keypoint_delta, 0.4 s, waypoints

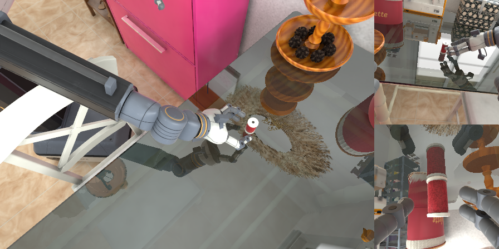R 119 582 250, 76 61 22, -28 0 96, 51, tips 0 -34 146, 12 33 146, -12 33 147. L -41 411 579, 58 35 -74, -75 -14 -65, 126, tips 0 75 145, 12 -74 147, -12 -74 147. Camera 625, -6 91 41, 100 6 0

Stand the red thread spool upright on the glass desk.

R459445488502499496499499504t500500500i500500500m500500500 L500500500
